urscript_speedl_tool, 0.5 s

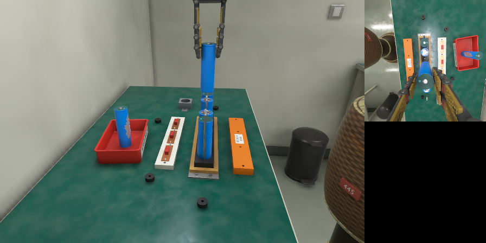R 71 129 694, 0 100 0, -99 0 12, 38. Base. Camera 444, -1 45 89, 100 1 0

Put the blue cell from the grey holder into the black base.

speedl(in_tool([0.001, 0.001, 0.154, 0.00, 0.00, 0.00]), a=5)
rq_move(202)
set_base([0.000, 0.000, 0.000])
